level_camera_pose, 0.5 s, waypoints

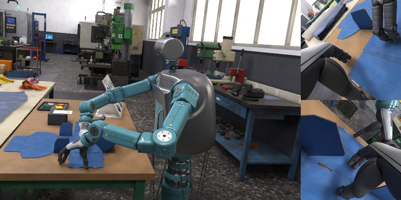R -273 560 1347, 0 100 -1, 5 -1 -100, 57, tips 15 10 124, 21 81 125, 4 82 126. L -287 562 1192, -4 100 8, 97 6 -23, 96, tips 15 12 123, 21 -104 125, 4 -106 126. Base. Camera 577, 2 20 98, 100 -9 0
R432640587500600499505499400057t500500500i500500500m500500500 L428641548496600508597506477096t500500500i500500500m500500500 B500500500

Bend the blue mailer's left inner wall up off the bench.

R432642587500600498505498400040t501514500i500500501 Li500499499
